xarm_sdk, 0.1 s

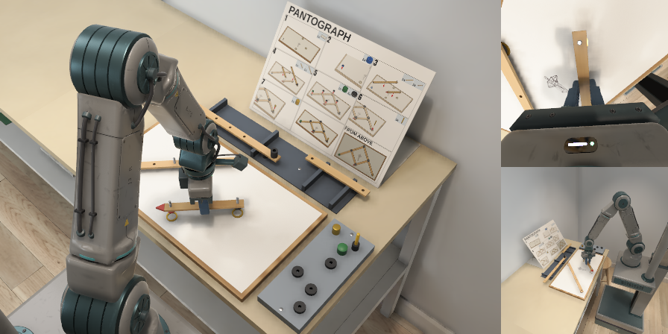R 399 131 856, 0 -1 -100, -72 -69 0, 19. Camera -96 -452 1853, 49 44 -76, 65 -76 -2
arm.set_servo_cartesian([399.0, 130.7, 855.5, 179.8, -0.3, -46.3])
arm.set_gripper_position(145)

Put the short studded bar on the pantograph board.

arm.set_servo_cartesian([397.6, 131.2, 848.1, 180.0, 0.2, -46.1])
arm.set_gripper_position(70)
